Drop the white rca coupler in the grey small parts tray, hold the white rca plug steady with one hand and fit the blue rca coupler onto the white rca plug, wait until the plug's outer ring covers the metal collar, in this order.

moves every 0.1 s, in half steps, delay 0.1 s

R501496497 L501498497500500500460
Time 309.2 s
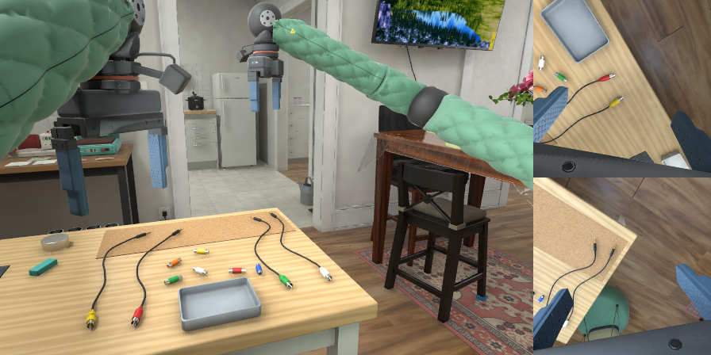C514 R500513484500600500546500589110e614512490 L455533353500600500454500411110e458531239

L503500501500506500460e500496507
L505504504500514500460e502482503
L507506508500524500460e504472502
R502496496 L507510512499532498460e504472502
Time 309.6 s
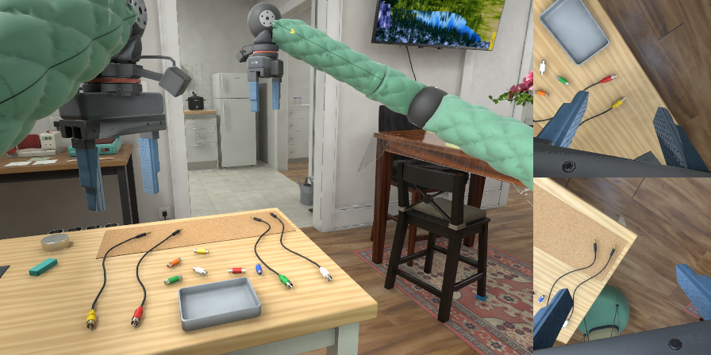C514 R500513484500600500546500589110e614512490 L456534354500600499446499416055e459527238

L508512514499538498465e505468504
L507514517499540498500e507458505
L506512515500538500500e509454504
L508512514500538500500e510452506
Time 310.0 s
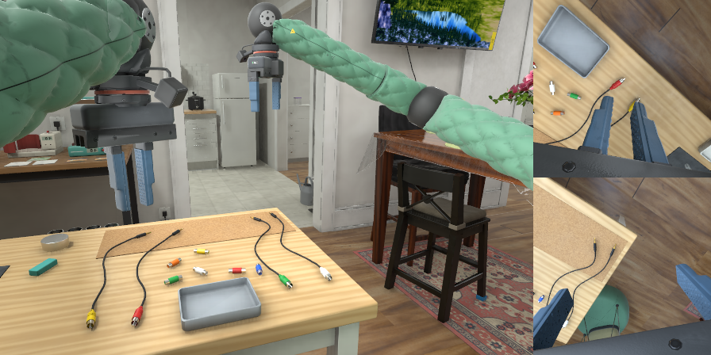C514 R500513484500600500546500589110e614512490 L457537358501600498425499434020e461518238

L508512514499538498500e506466515
L509512516499540498500e500490523
L507514517500540500500
L507516517500538500500
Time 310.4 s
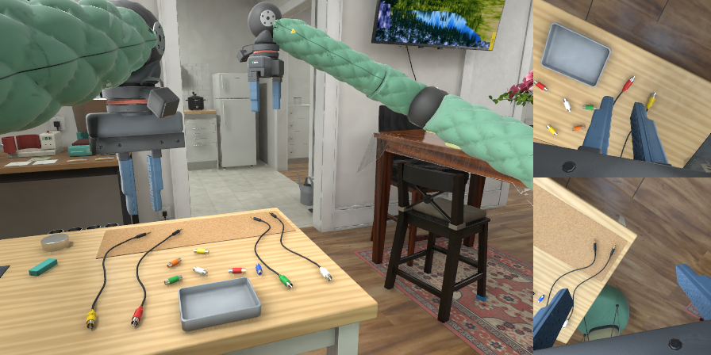C514 R500513484500600500546500589110e614512490 L459541362501600497409499458020e462513240

L506514515499538498500e496502525
L508512514499538498500e501484522
L509510516498540501500e501488525
L509512516498540501500e495508528
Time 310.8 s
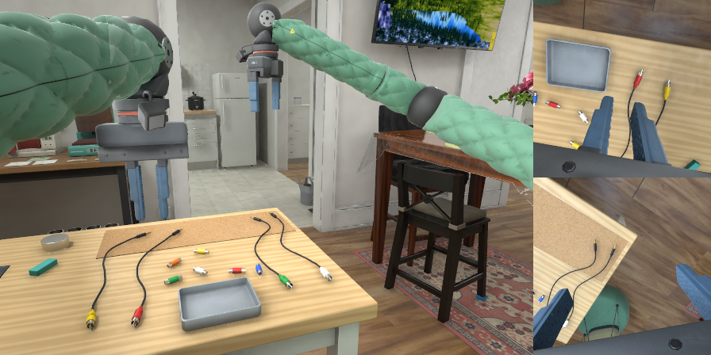C514 R500513484500600500546500589110e614512490 L460544366500600496401500485020e462511243

L507516517500538500500e492518530
L506516515500538500500
L508514514498540501500
L509512516498538501500
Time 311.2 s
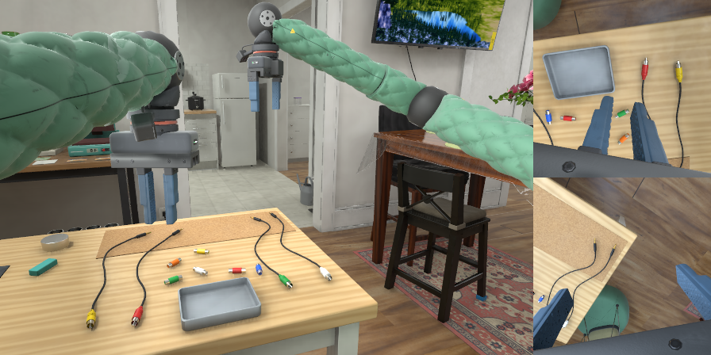C514 R500513484500600500546500589110e614512490 L461548369499600495401500513020e461513247

L510512517498540501500
L507514517498538501500
L506514515500540500500e495514528
L506514515500538500500
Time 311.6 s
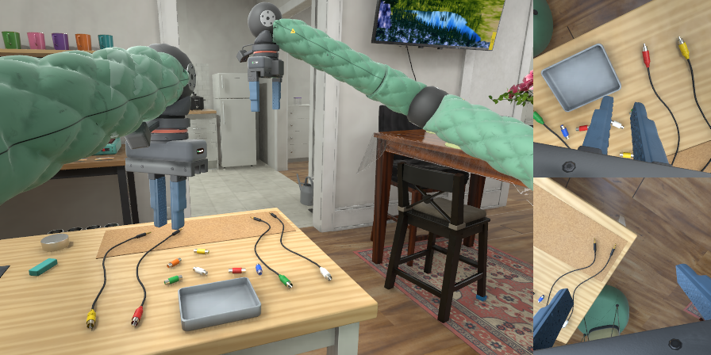C514 R500513484500600500546500589110e614512490 L463551373497600494409500541020e460516252

L508512514498538501500
L509514516498538501500
L509514516498538501500
L507514517498540501500
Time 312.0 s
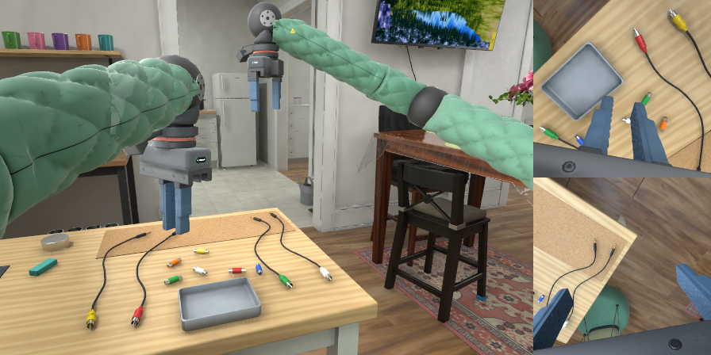C514 R500513484500600500546500589110e614512490 L464554377495600494423500564020e459518255

L508512514501540502500
L508512514501538502500e498512524
L508514514499538503500
L507512517498538501500
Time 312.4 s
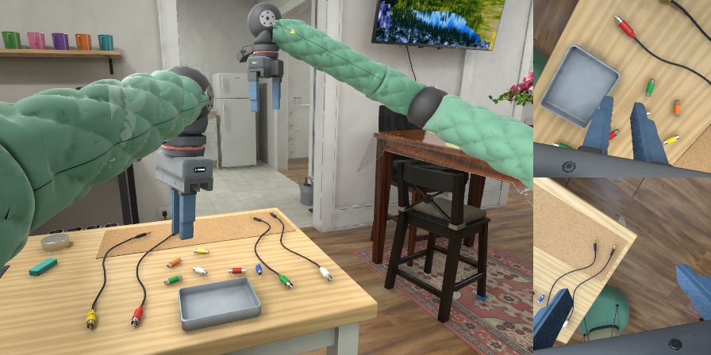C514 R500513483500600500546500589110e614512490 L466558381492600495444500583020e459520259

L507514517500540500500
L507514517501540502500
L509514516501540502500
L509514516499540503500e499512522
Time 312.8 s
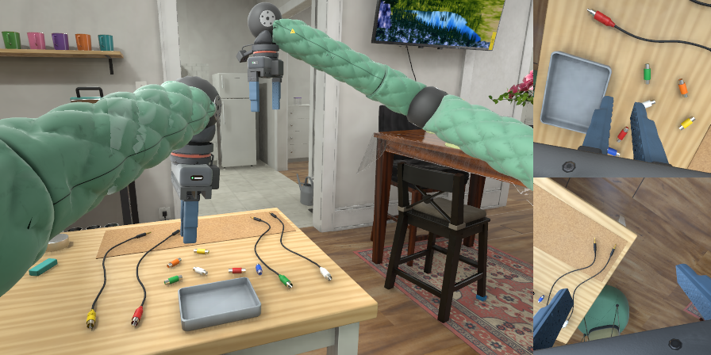C514 R500513484500600500546500589110e614512490 L467561385490600497470500596020e459523261

L509514516499538503500
L509512516501538502500
L507514517501538502500
L506514515501538502500
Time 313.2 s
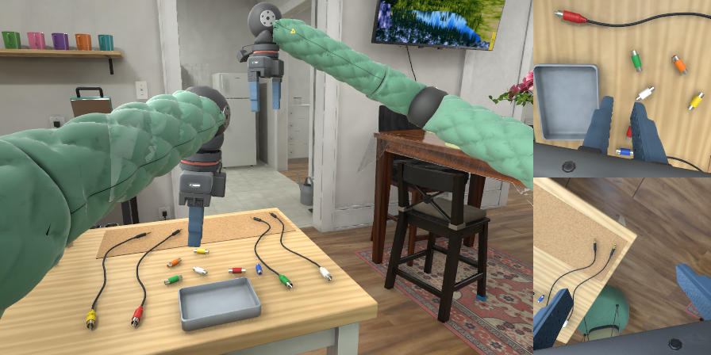C514 R500513484500600500546500589110e614512490 L469565388489599500498500600020e458525264

L507514517501540502500
L507512517501540502500
L507512517501540502500e498518517
L509514516501538502500e499514519
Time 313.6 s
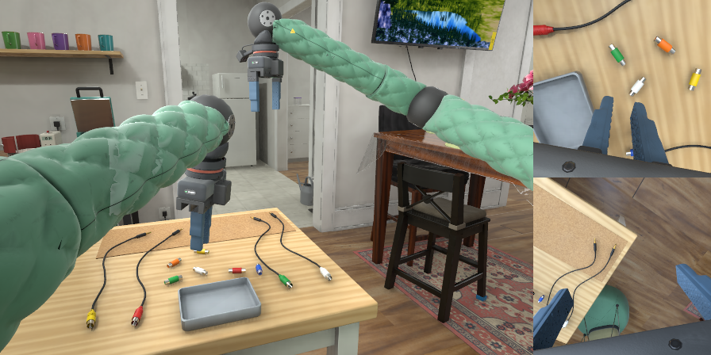C514 R500513484500600500546500589110e614512490 L470568392488599504526500596020e458527266

L508516514501538502500
L507518512501538502500
L505518509501534502500
L503518505501526502500
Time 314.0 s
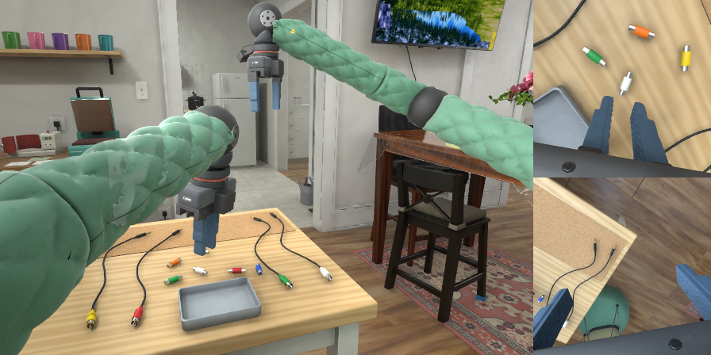C514 R500513484500600500546500589110e614512490 L471572395488599507548500588020e458529267

L503514501500516500500
L502506499500508500500
L501498497
hold
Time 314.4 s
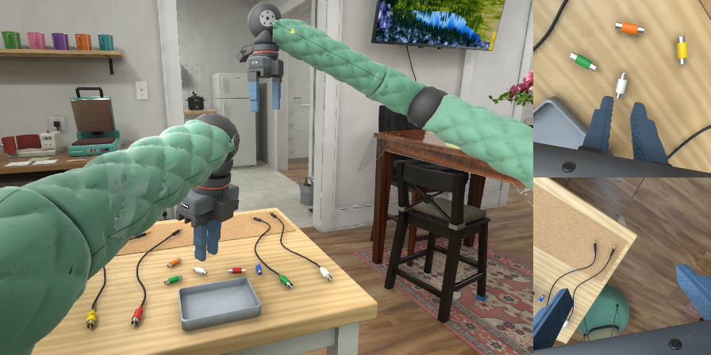C514 R500513484500600500546500589110e614512490 L471574396489599508557500582020e458532267

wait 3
L502494496
hold
L501494495
hold
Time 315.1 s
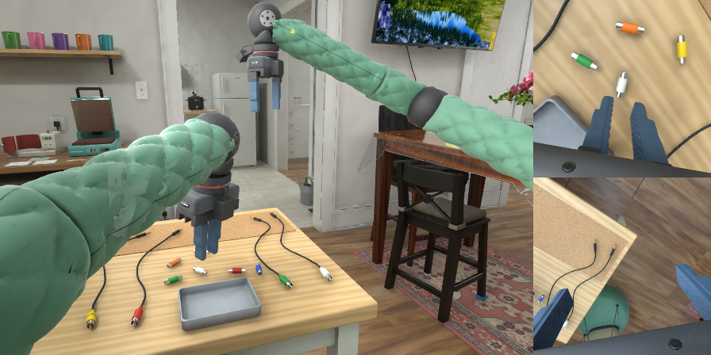C514 R500513484500600500546500589110e614512490 L471574396488599508557500582020e458532267

hold
L494504501
L486514504
L481526504500498500500
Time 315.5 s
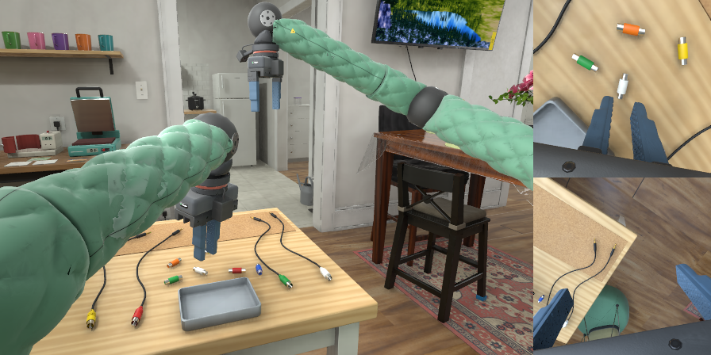C514 R500513484500600500546500589110e614512490 L470575396489599508557500582020e457533267

L481534504
L489534502e499520510
L497530499
L501514497
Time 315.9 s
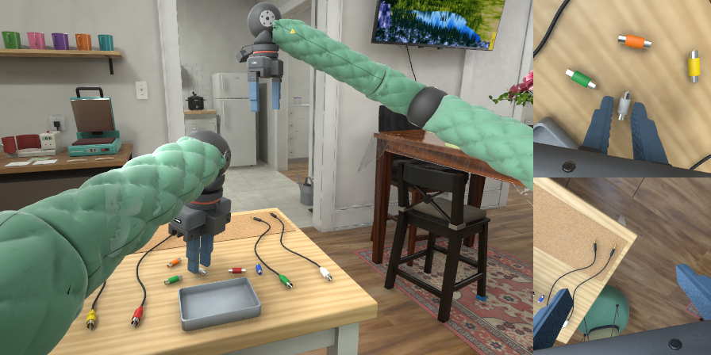C514 R500513484500600500546500589110e614512490 L467582397489599508557500582020e457535268

L502506496
L501500497
hold
L502496499500500500480
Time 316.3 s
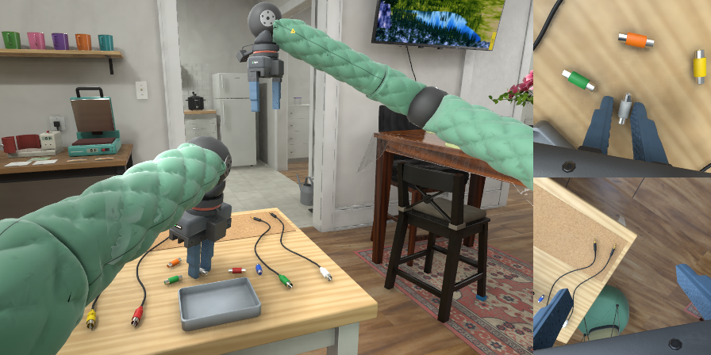C514 R500513484500600500546500589110e614512490 L467584397488599508557500582020e457536267

L502496499
hold
hold
hold
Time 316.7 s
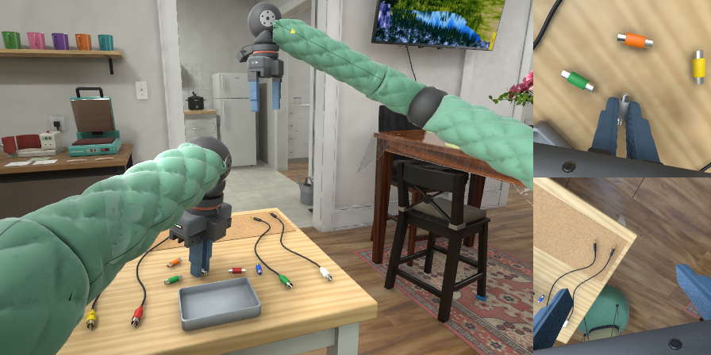C514 R500513484500600500546500589110e614512490 L467584397489599507557500582010e457536268

hold
L501496497
L501488497
L502476496502504499500
L504460491502510499500
L508448482500516500500
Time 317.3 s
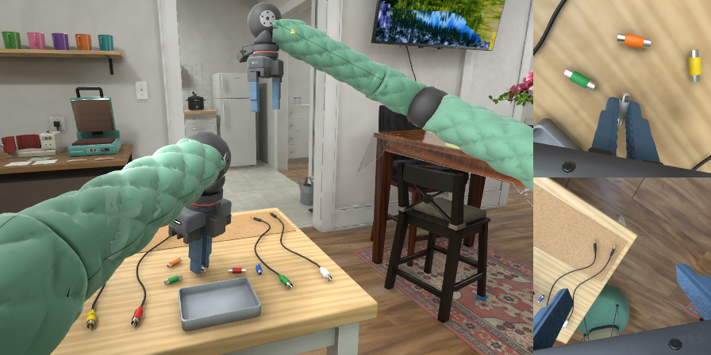C514 R500513484500600500546500589110e614512490 L468580396489599509559500581010e457535267

L519450461500524500500
L529460442500530500500
L538476418500534500500e498502429
L545492407500536500500e501508421
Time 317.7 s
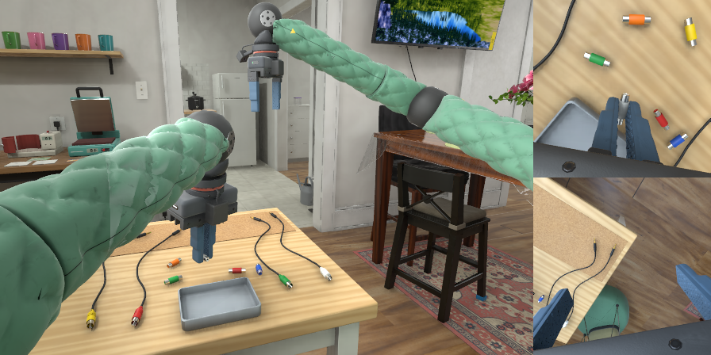C514 R500513484500600500546500589110e614512490 L473572385490599511574500567010e457532256

L540504414500534500500e502516427
L533512433499530498500e502520443
L522512457499522498500
L512510477499514498500
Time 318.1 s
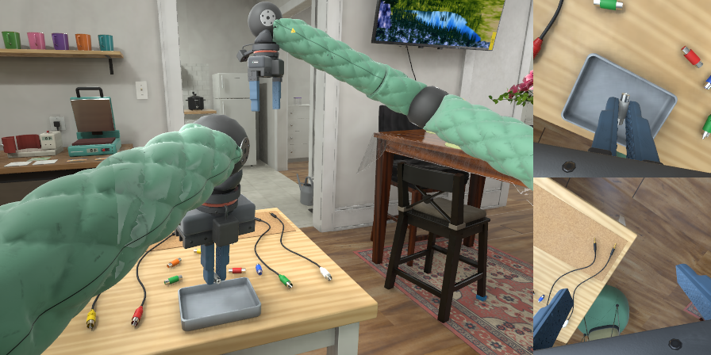C514 R500513484500600500546500589110e614512490 L479574371493599512587500550010e457534242

L506504490
R502496496 L501500495500502500500
hold
hold
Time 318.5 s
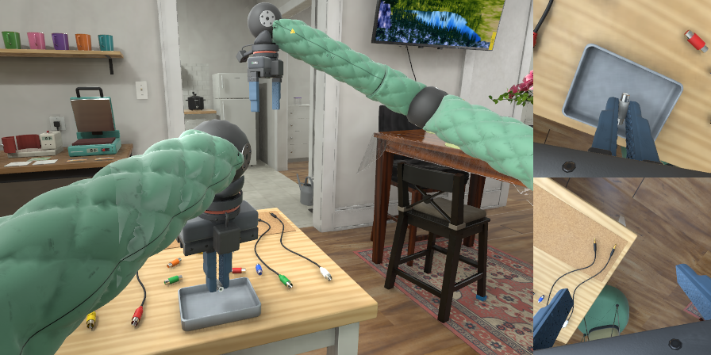C514 R500513483500600500546500589110e614512490 L480575370493599512588500547010e458535241

R501496497 L501506497
L501518497
L501528497
L501532497
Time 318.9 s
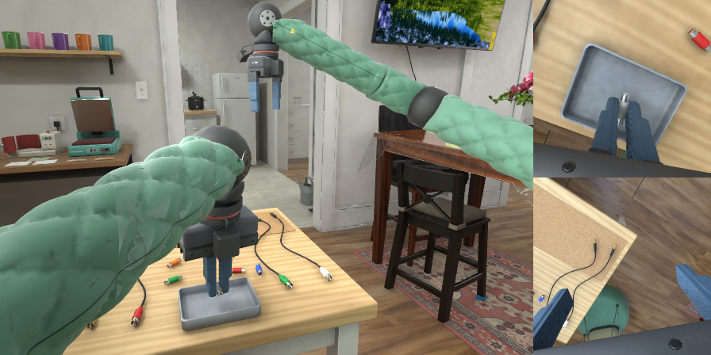C514 R500513484500600500546500589110e614512490 L480578370493599512588500547010e457537241

L502524499
L502512499500500500514
L503502498500500500510
L502500496
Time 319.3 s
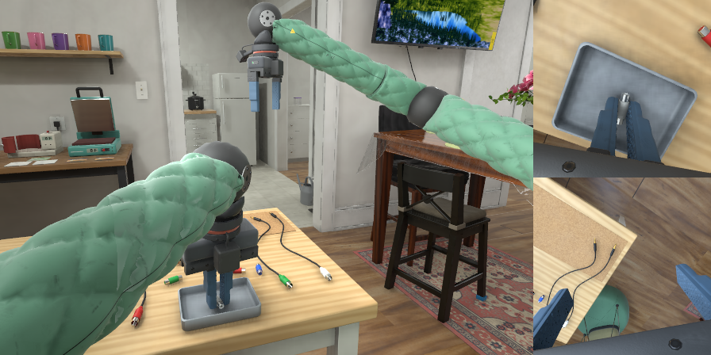C514 R500513484500600500546500589110e614512490 L480582370494599512588500547024e457539241

hold
L501496497
L501482497501502502500
L503468501503506501500
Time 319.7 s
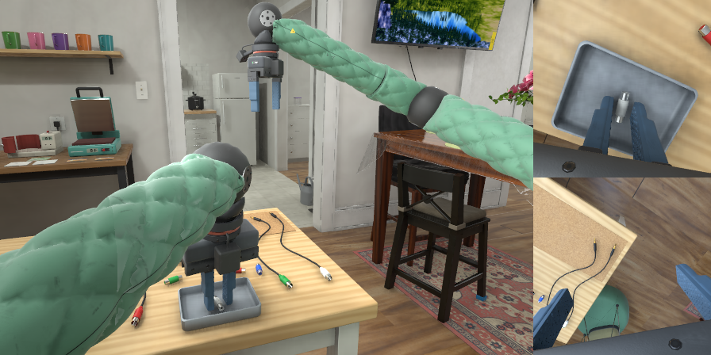C514 R500513484500600500546500589110e614512490 L480581370493599512588500547020e457539241

L510454513505510501500
L519452528506514503500
L532460551509518504500e497486550
L542474568511520503500e496494565
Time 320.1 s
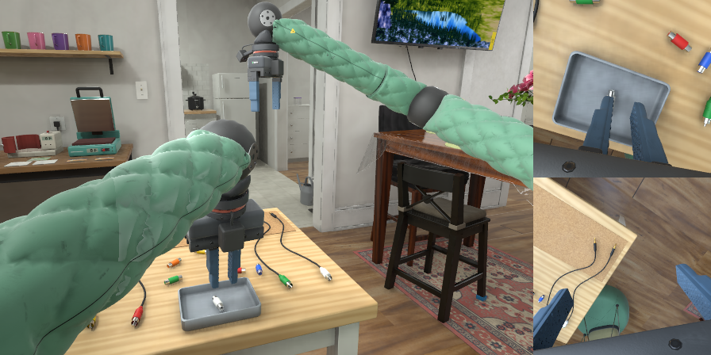C514 R500513484500600500546500589110e614512490 L483573376493598517592500538020e457535246

L552490581512522505500e496508581
L552502581512522505500e497514578
L543512565511522503500
L529516546511520503500
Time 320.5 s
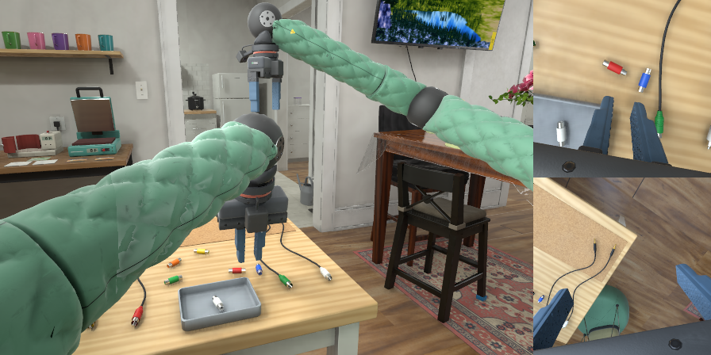C514 R500513484500600500546500589110e614512490 L493573393494596526597500523020e457535260

L517520522508516502500
L508518507507510500500
L502510499504506500500
hold
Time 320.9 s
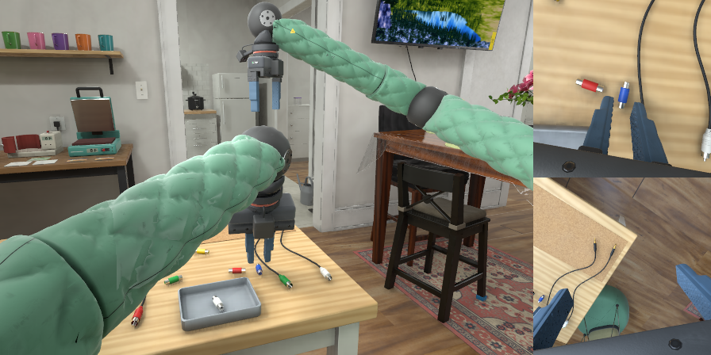C514 R500513483500600500546500589110e614512490 L495577396496595531599500515020e456540261

L502496499
hold
hold
hold
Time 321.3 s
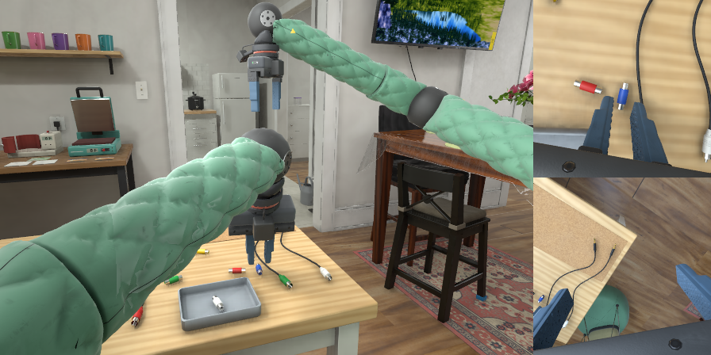C514 R500513484500600500546500589110e614512490 L496577396496595531599500515020e456540261

L498508501
L499518505
L499526505
L499526505
L501518502
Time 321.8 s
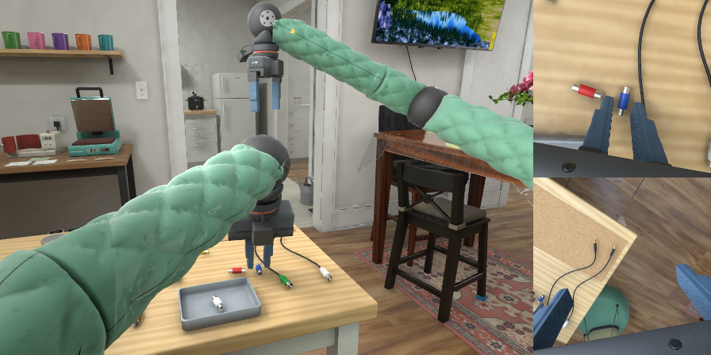C514 R500513484500600500546500589110e614512490 L495581397496595531599500515020e456543262

R502496496 L502508499
L501500497
hold
L501498497500498500480
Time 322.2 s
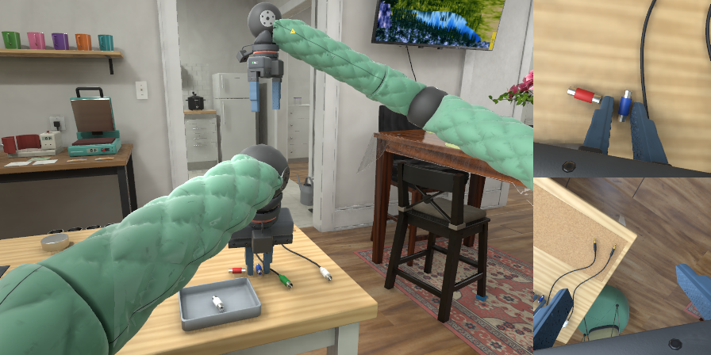C514 R500513484500600500546500589110e614512490 L495584398496595531599500515020e456544262

hold
hold
hold
hold
